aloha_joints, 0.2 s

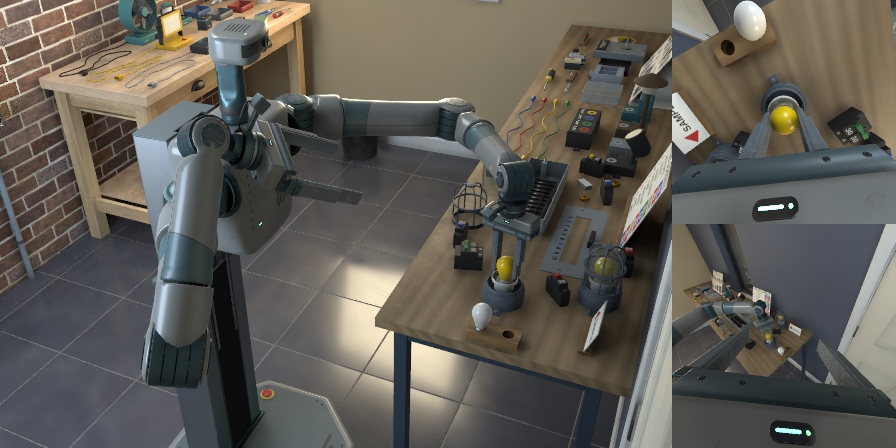R joints 79 60 -6 134 -72 90 48, 422 -247 556, 62 65 -43, 62 -75 -23, 128. L joints 82 37 -85 92 -97 90 -53, 654 210 94, 0 0 -100, -95 31 0, 45. Torso joints 753. Base. Camera 883 -1273 1155, -36 77 -53, 92 40 -4
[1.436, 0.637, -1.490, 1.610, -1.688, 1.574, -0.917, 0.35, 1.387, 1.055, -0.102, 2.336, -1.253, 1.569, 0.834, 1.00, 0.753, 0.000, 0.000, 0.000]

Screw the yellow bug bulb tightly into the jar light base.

[1.447, 0.637, -1.509, 1.614, -1.679, 1.558, -1.548, 0.27, 1.387, 1.056, -0.101, 2.336, -1.252, 1.569, 0.834, 1.00, 0.753, 0.000, 0.000, 0.000]
